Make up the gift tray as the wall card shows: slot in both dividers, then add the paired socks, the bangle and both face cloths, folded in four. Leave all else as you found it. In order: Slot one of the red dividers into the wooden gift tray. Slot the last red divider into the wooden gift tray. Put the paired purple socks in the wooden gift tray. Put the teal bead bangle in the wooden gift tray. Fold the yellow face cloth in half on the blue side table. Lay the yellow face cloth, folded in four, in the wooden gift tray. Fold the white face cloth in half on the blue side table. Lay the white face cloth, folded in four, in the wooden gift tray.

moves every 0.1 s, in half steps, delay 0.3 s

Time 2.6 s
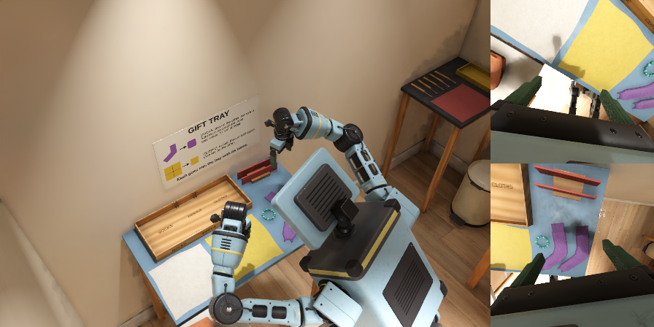C547 R535852586500600499559500581110e603831593 L489862483501600500558500581110e481842414

hold
R500496500 L500496500
R501484498e502484497 L501484498e503486499
R501470498e504468493 L503470499e506472499
R501458498e504458491 L503458499502500501500e508460498
R503450499502500501500e501456488 L500452500e509456501
R500454500e499460490 L500454500e508460503
R500460500e500462493 L500460500e506462502
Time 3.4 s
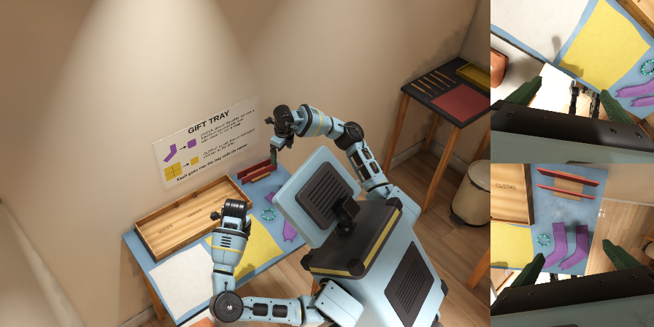C547 R535847586500600499559500581110e604828592 L490858483501600500558500581110e482839414

R500458500e500458493 L500458500e507458500
R500456500e501456491 L500458500e508454498
R500462500e500460493 L500462500e506460499
R500462500e500460493 L498460499e506460499
R499458502e501458491 L497458501e507458500
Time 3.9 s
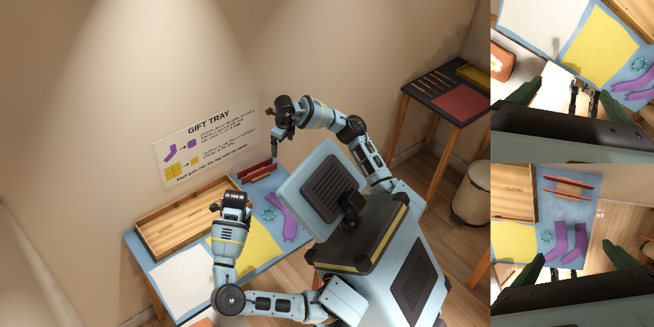C547 R536834586500600500559500581110e604816589 L490845483500600501558499581110e484828414

R499462502e500460493 L500462500e506460499
R500460500e500458493 L502460501e504460501
R498460499e500458493 L500460500e504458501
R498460499e498458492 L500458500e506456499
R499462502e498460492 L499462502e506458499
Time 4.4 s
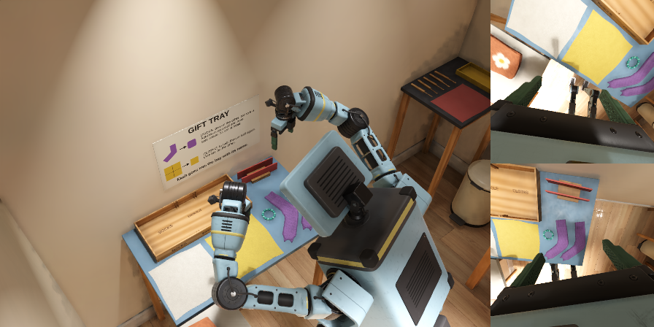C547 R536824586500600500559500581110e604805587 L490834483500600501558499581110e485817413

R499470502498500499500e499466494 L499470502e504466501
R499484502e501474498 L499482502498500499500e501476498
L497494501
hold
hold
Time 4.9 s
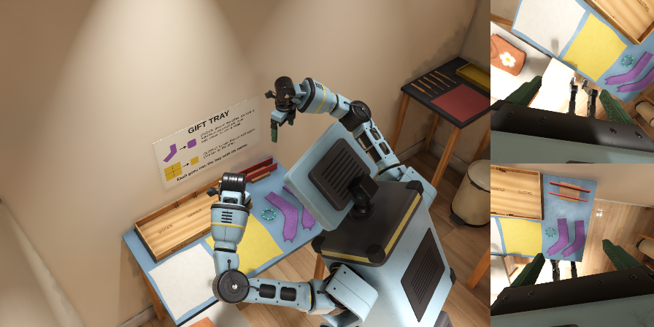C547 R535814586500600499559500581110e604795585 L490825483500600500558499581110e487806413

hold
hold
R504528498e515502510
R506562494e531504518
R510586492e537514525 L502500501
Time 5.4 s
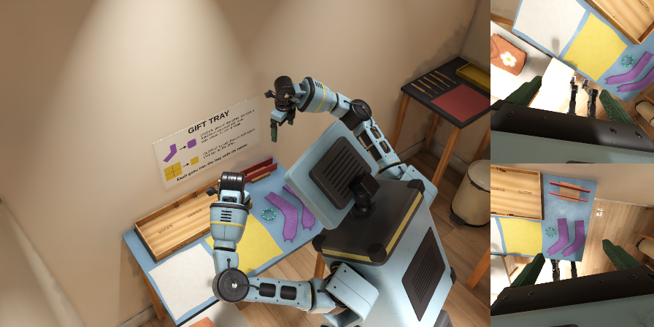C547 R535814586500600499559500581110e604793585 L489825483501600500558500581110e487805413

R513596492e532530528
R513602492e526542529
R512600493
R510588492
R509570494
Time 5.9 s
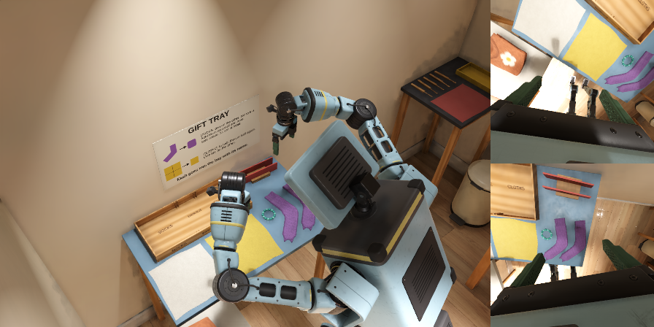C547 R538834584500600500559500581110e611797590 L489825483501600500558500581110e487804413

R505538496
hold
R498500499
hold
hold
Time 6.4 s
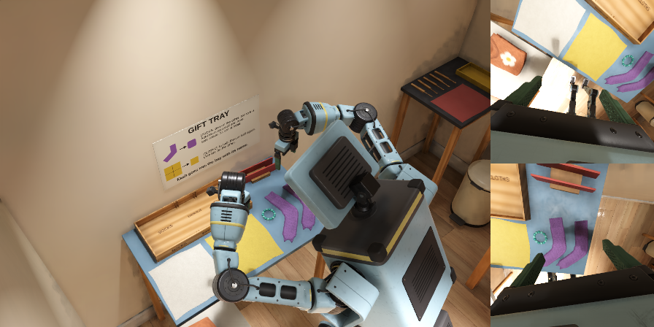C547 R540851583500600500559500581110e615806595 L489825483501600500558500581110e487804413

L500500500
B501501500
B505505498
B511511497
B516517495
B521522493
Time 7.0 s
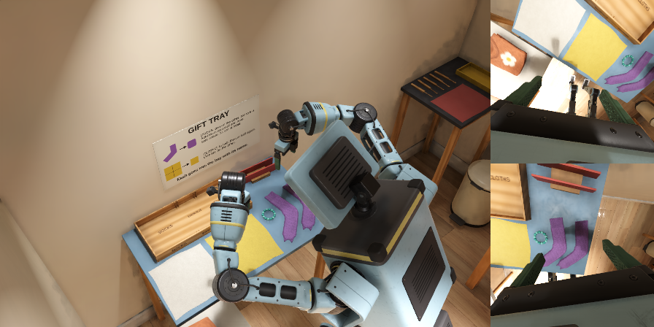C547 R539851583500600500559500581110e614806595 L489825483501600500558500581110e487804413

B526526492
B530530491
B532533490
B534535489
B535536489
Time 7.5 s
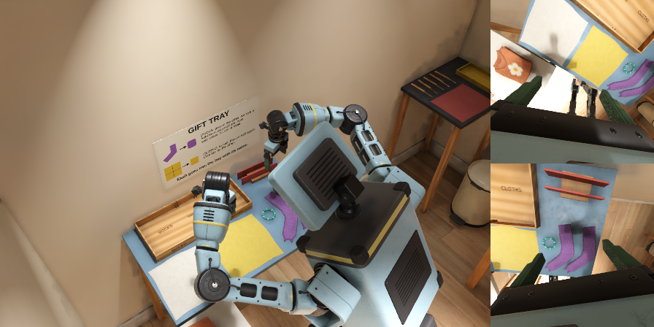C547 R527851582500600500561500579110e604806593 L475824483501600500560500580110e473804414

B535536489
B534535490
B533533490
B530530491
B526527492
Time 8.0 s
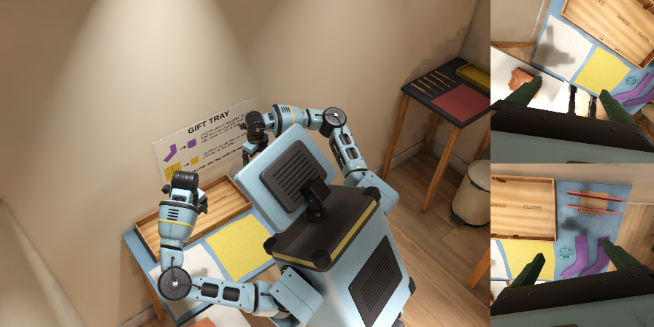C547 R506851581500600500564500577110e584806589 L449825485501600500564500577110e445804415

B522523493
B518518494
B513513496
B507507498
hold
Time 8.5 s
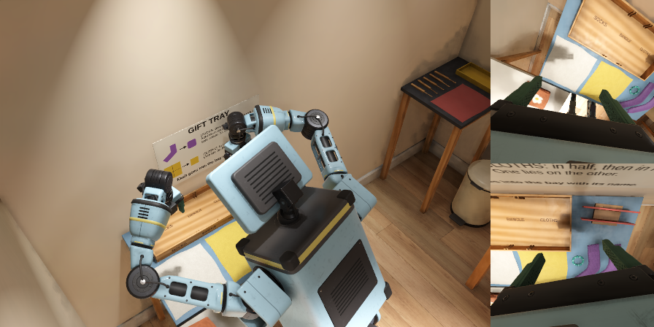C547 R489851581500600500567500575110e566806587 L430825486501600500566500575110e422804417

hold
hold
hold
hold
R510510507500524500490 L505524479500500500490e500498468
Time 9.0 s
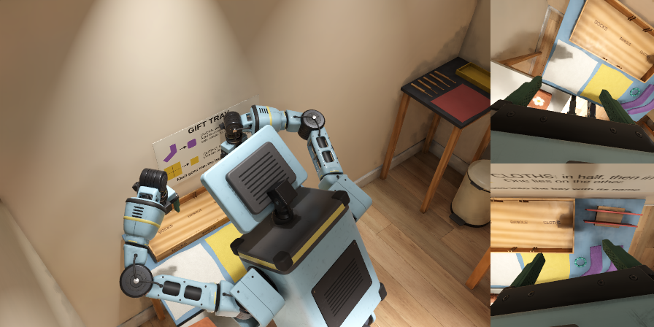C547 R487851581500600500567500574110e562806586 L427825487501600500566500575110e417804418

R523520513500548500479 L512548457500500500477e500498435
R531528518500560500500 L514564440e504500416
R532530521500564500485 L515572435500500500486e502520415
R530532523500566500500 L514576432e502536422
R529532522500566500489 L515578431500500500486e506542420
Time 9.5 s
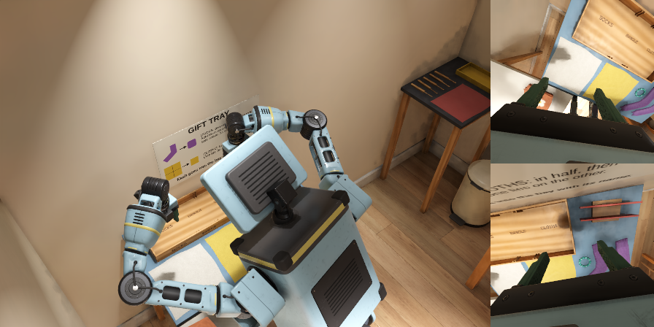C547 R490854583500600500582500557089e565807587 L428831481500600500566500575087e417804411

R529530522500566500500 L515576431
R528528523500566500489 L516574433500500500490
R525526524500566500500 L514566440
R522526522500566500488 L511554452
R522524522500566500500 L506532473
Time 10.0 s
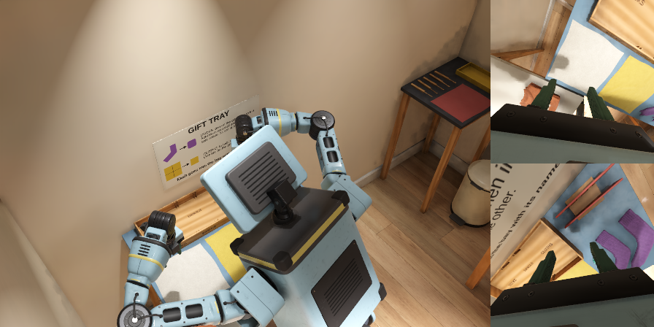C547 R498863589500600500600500499059e574810589 L432852463500600500566500575053e419813390

R520524523500564500496e523504501
R520530531500566500500e519502501
R521532536500566500500
R520530538500558500500
R517526533502548501500
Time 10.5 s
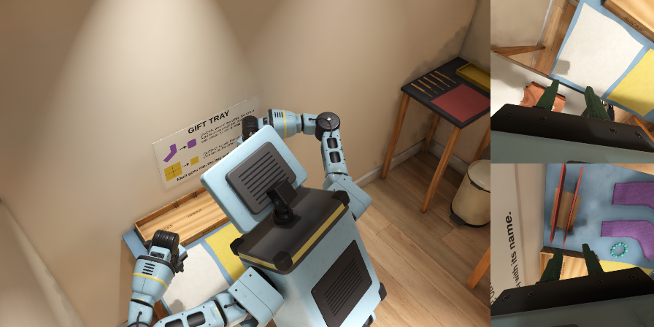C547 R504870595500600500581500442038e580813590 L434862454500600500566500575050e422819378

R508516520502528501500
R503504507500510500503
R500500500
R500500500500498500495
hold
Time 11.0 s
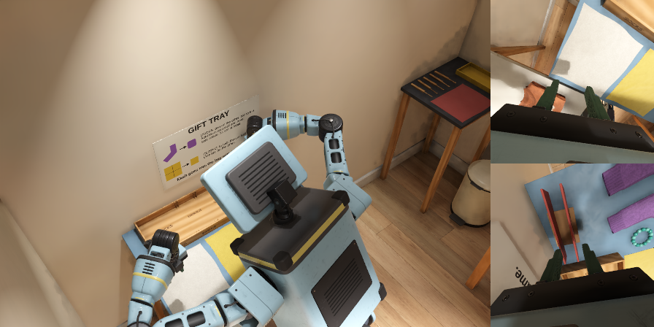C547 R508876603500600500550500414038e583815590 L434862454500600500566500575050e422819378

R500500500500500500500
hold
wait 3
R497528498500502500500
R496556495500504500503
R499574494
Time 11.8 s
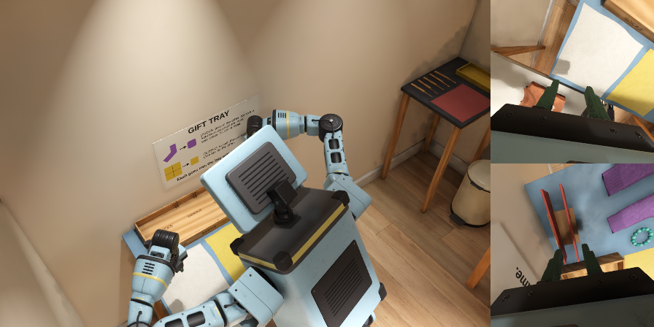C547 R508876603500600500550500414036e583815590 L434862454500600500566500575050e422819378

R498574496500502500495
R498568499e492522502
R500556500e494518501
R500532500e497510501
Re500502500
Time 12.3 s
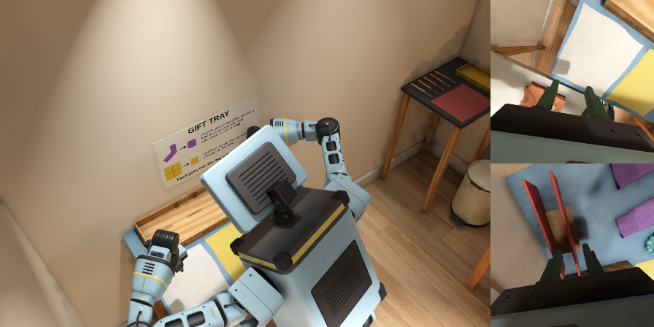C547 R507892602500600500548499412034e582821591 L434862454500600500566500575050e422819378

hold
hold
R500500500500500500466
hold
hold
hold
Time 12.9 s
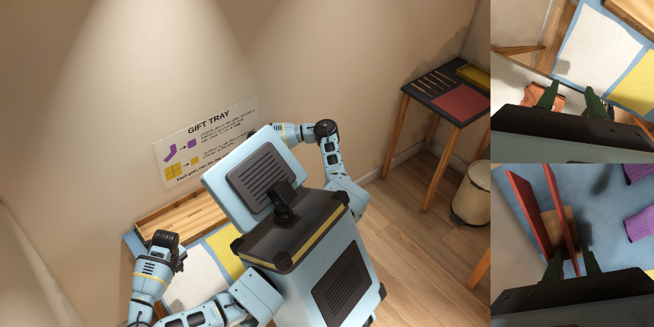C547 R507898602500600500548500412034e580823591 L434861454500600500566500575050e422819378

hold
hold
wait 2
R507500486
R515498474
R516482477
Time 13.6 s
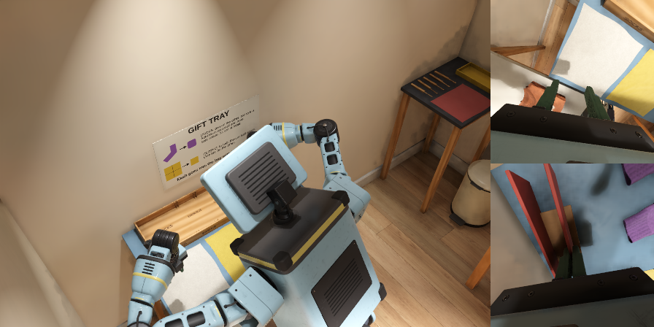C547 R507898602500600500548500412004e580823591 L434862454500600500566500575050e422819378

R509462482
R501440484
R495426479500498500500
R482422466500490500500
R470432451500478500500e473468497
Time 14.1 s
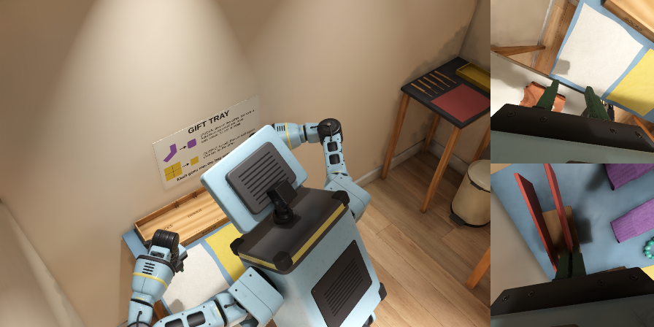C547 R510894597500600500548500412004e584822591 L434862454500600500566500575050e422819378

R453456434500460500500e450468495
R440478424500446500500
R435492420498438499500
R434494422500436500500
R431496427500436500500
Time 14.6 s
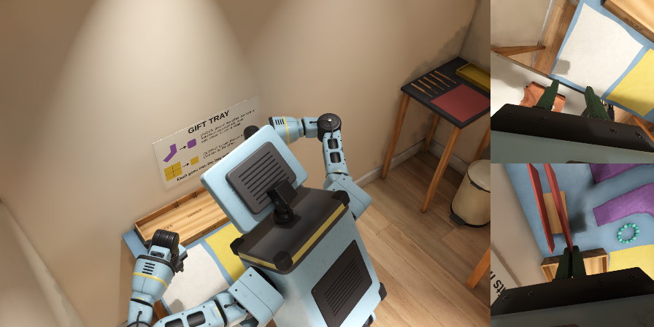C547 R503876587499600500562501422004e580814590 L434861454500600500566500575050e422819378

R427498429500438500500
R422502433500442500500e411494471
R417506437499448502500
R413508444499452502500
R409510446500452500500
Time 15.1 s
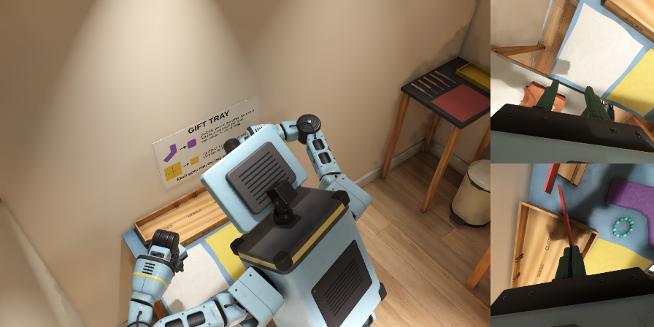C547 R485875566500600500595500470004e558813587 L434862454500600500566500575050e422819378

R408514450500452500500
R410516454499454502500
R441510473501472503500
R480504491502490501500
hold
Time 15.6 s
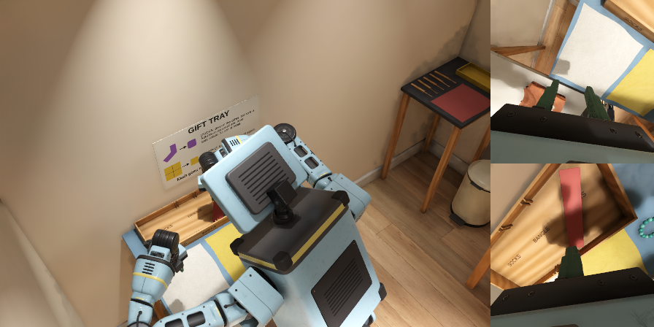C547 R461877551501600500599499516000e533815575 L434861454500600500566500575050e422819378

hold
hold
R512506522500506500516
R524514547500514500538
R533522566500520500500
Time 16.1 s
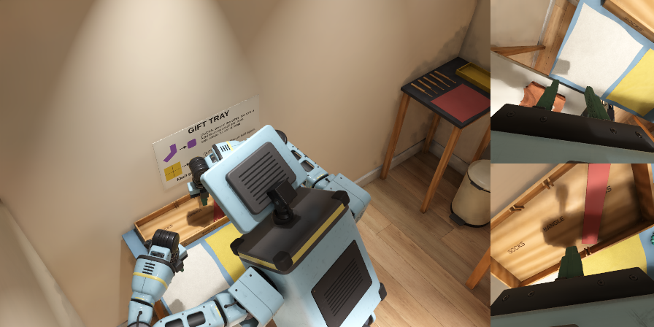C547 R454878548500600500596500529000e526817570 L434861454500600500566500575050e422819378

R536524572500522500540
R536528572500524500530
R532536567500524500522
R525548553500516500500
R518560541500508500500
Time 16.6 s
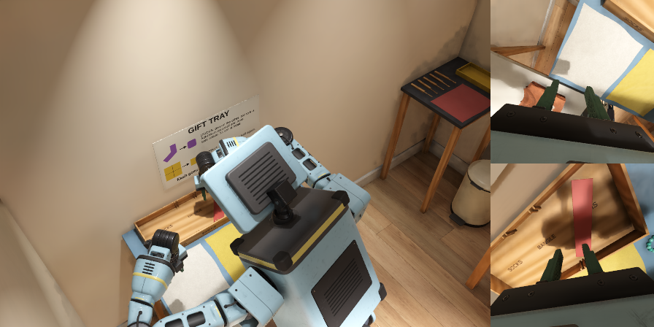C547 R460882560500600500599500516045e534819577 L434862454500600500566500575050e422819378

R510562524500504500500
R505552513
R502530504
R500510500502500501504
hold
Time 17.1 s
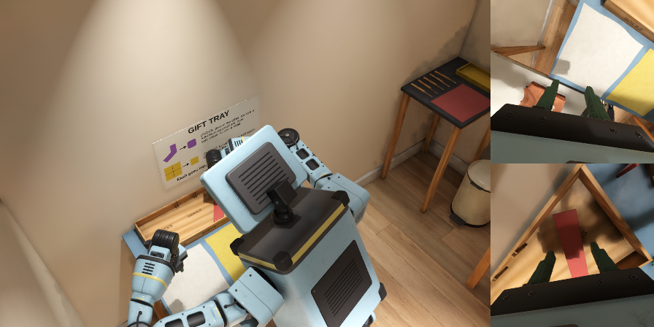C547 R466896573500600500600500503067e541826581 L434862454500600500566500575050e422819378

R500500500500500500497
R500500500
hold
hold
hold
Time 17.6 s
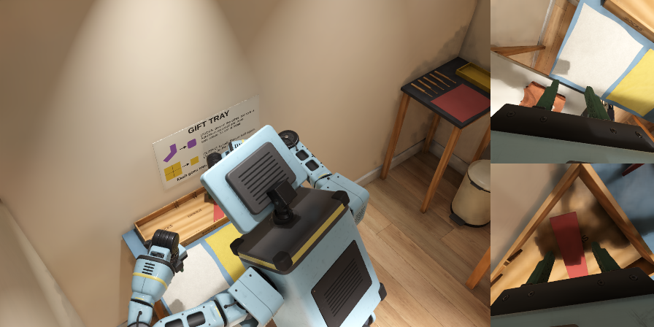C547 R466900574500600500600500503069e541828581 L434861454500600500566500575050e422819378

hold
R498502499500500500503
R497506498
R495510497500500500495
R497510498
R500510500
R502508501
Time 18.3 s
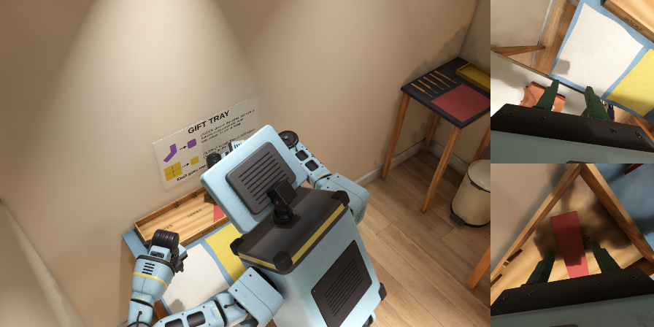C547 R466900573500600500600500503070e541829581 L434862454500600500566500575050e422819378

R500506500e498496499
R500504500
R500504500
R500506500
R500506500
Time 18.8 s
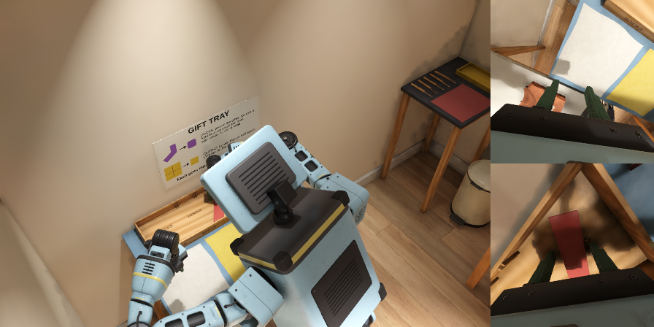C547 R466902573500600500600500503066e540829581 L434861454500600500566500575050e422819378

R500506500
R500500500
hold
hold
hold
hold
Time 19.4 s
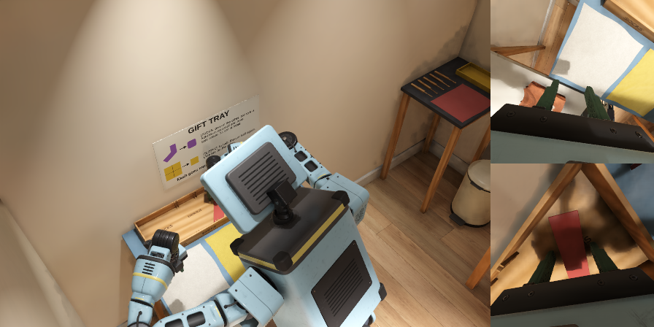C547 R466903573500600500600500503066e540830580 L434862454500600500566500575050e422819378

hold
R500500500500500500464
hold
hold
hold
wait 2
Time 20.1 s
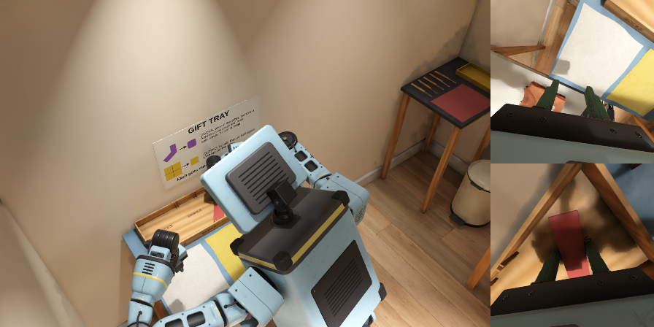C547 R466903573500600500600500503045e540829580 L434862454500600500566500575050e422819378

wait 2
R499470502 L511500519506500494503
R499436502 L523500542511500491496
R499408497 L533500558516500487500
R499402490499498502500 L541500568519500482493
R497416469494486513500 L544498578523500480500
R494438448487472527500 L548496586524500478500e485502543
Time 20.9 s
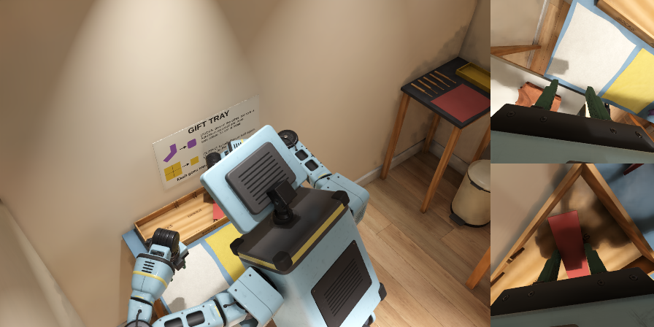C547 R465896573500600500600500503045e540826581 L436861459503600504566495575050e421819381

R495458429481462535500 L551496590527500477500e487502544
R495470417479456542500 L551496592527500477496
R495476410478454543500e549524521 L551496590527500477500
R496474408478454543500 L551494590528500476500
R498474407478454543500 L551494592528500476500
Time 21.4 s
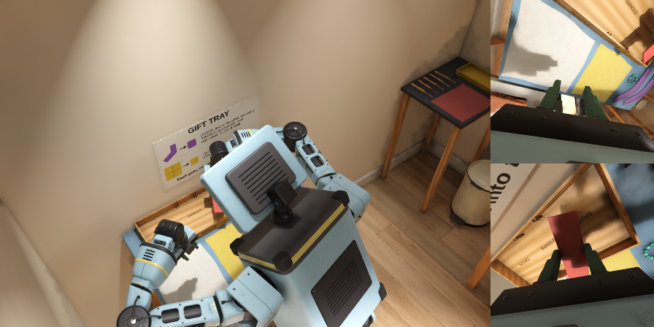C547 R464877563484598491596518520045e548820584 L448861480521595524563468571043e417820392

R499474408478454543500 L548496590527500477497
R499476415479458539500 L546496582524500478500e496522553
R500480428483466532500 L538494569521500483500
R500486457489480519500 L521496541514500490500
R500494486496492507500
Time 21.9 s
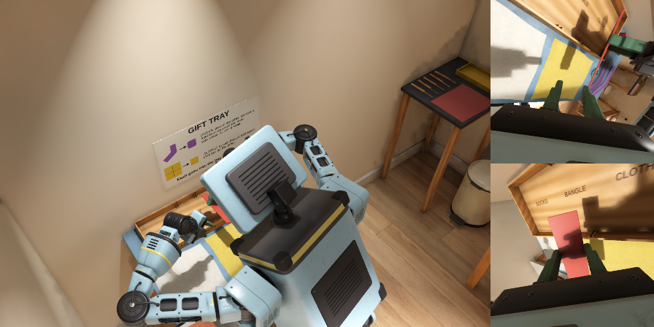C547 R463870538457581461565558548045e558828588 L462860504540579545552439560036e414826406

R501500498 L500500500
R500502500500500500500
hold
L500500500
hold
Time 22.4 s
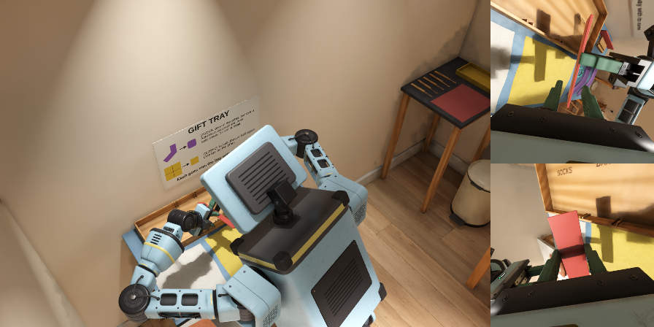C547 R463867528453571447547571553045e559834588 L467859513547571553547429553036e414828412

hold
L512512515
L522526529500500500503
L527534532
L523532527500500500495
L513518516
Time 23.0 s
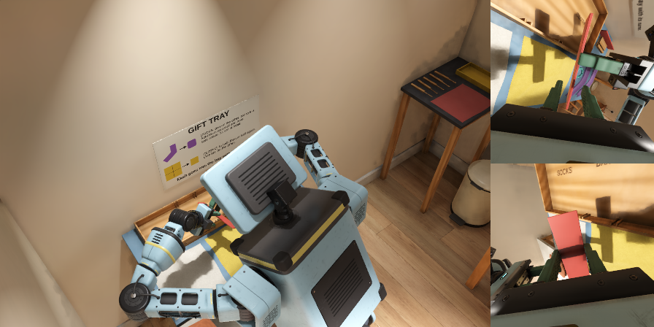C547 R463867528453571447547571553045e559834588 L469861515547571553547429553036e414829413

L504506505
hold
L500500500500500500466
L500500500
hold
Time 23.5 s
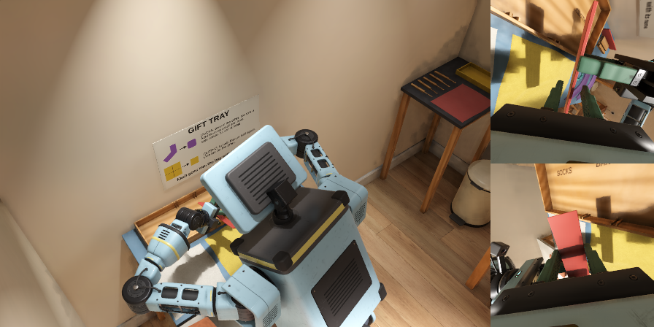C547 R463867529453571447547571553045e559834588 L473866520547571553547429553035e414831421

hold
hold
hold
R500500500500500500517
hold
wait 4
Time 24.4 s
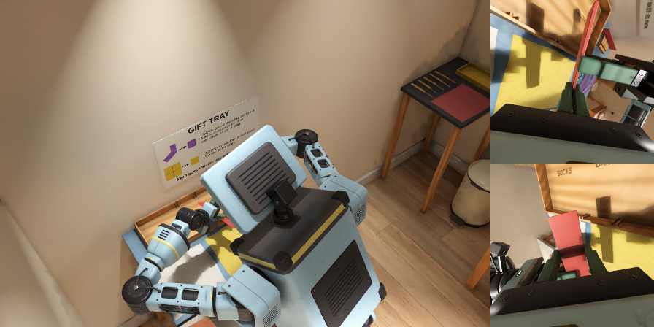C547 R463867529453571447547571553045e559834588 L473866520547571553547429553004e414831421

R507490507
R520472521
R532462538499504497500
R541464554501512491500e548468511
R547478563505526482503 L488504507494502506500
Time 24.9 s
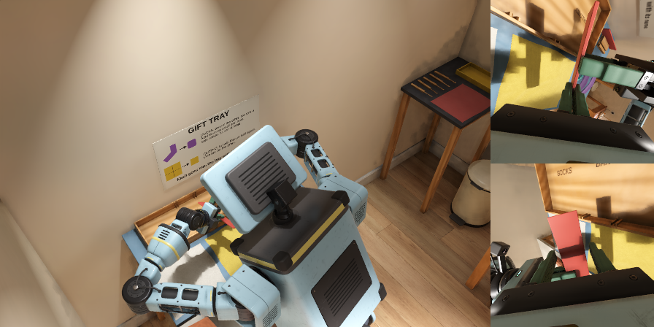C547 R464866529453571447547571553062e560834588 L473866520547571553547429553004e414831421

R548498568506540473500 L466510518481508518500
R546514572505548467494 L446516531470512530500e509456569
R547522573506550466500 L430520540463514538500e519448590
R549522574508550467491 L423522540459516540500e527452596
R550520572508550467500 L424524538459516540500e537460599
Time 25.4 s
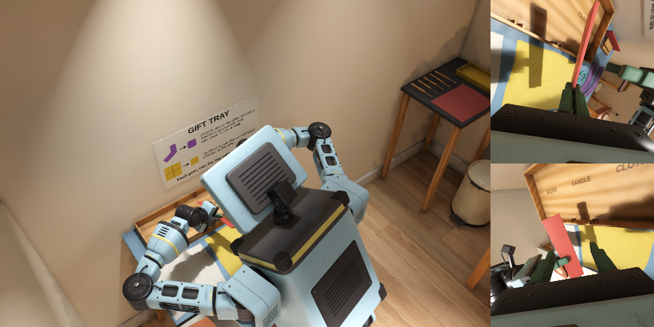C547 R475860543453578458564563544065e573826591 L470867522544576547552436556004e415830425

R552520573507550464500 L423530540464514539500e542474596
R551520578507550464500 L421534543474514535500e542486581
R550522580508550467495 L424536541483512529500e538498569
R549520578508550467500 L436532534487510523500e534502554
R545522576507552464497 L457526521492508516500
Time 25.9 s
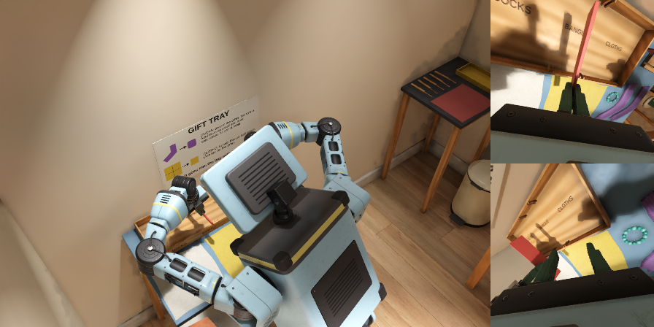C547 R489865563466592482593536509053e581820591 L450874532517598512576479561004e423819450

R539518574509552465500 L481512511
R531518572508552474496
R521518565505556489500
R515518563504558501497
R511518563505560503500
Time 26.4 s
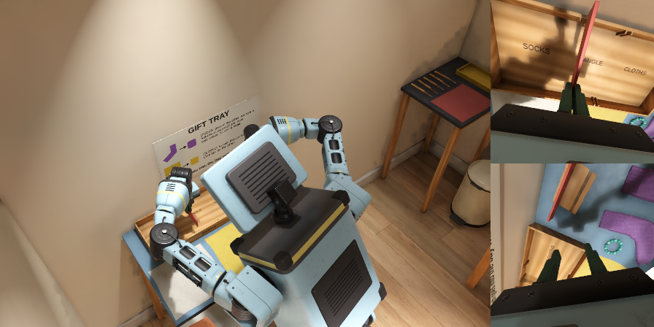C547 R501871584493600498593506464045e582817591 L437880539500600500583500556004e430819462

R504516558505558503497
R500514553504552505500e503500502
R499510538504536505500
R500502517
hold
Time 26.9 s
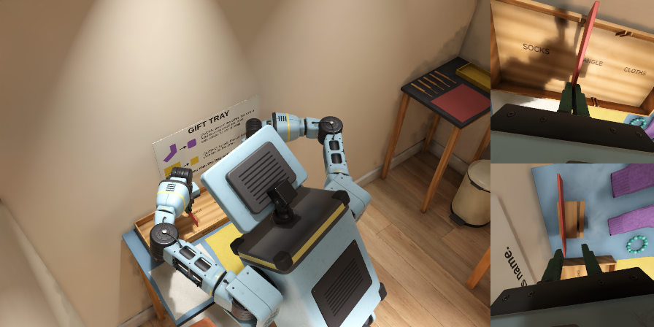C547 R506875601498600504561505421035e583820591 L437880540500600500583500556004e430819462

R500500500
R500500500500500500500
L498504499503500502500
R500500500 L497510498510498507500
L495516497512498508500
